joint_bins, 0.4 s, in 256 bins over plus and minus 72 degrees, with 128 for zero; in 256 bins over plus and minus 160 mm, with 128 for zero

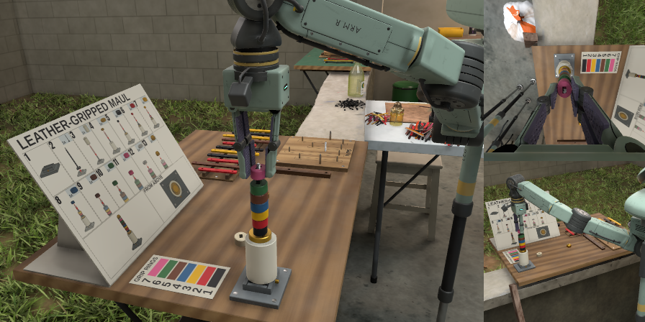R joints -65 118 84 51 71 111 -60, 711 361 230, 0 0 -100, 94 -34 0, 23. Torso joints 607. Base. Camera 735 983 492, 0 -92 -38, -100 1 -4

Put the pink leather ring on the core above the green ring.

127 127 128 131 128 127 127 30 128 128 128 128
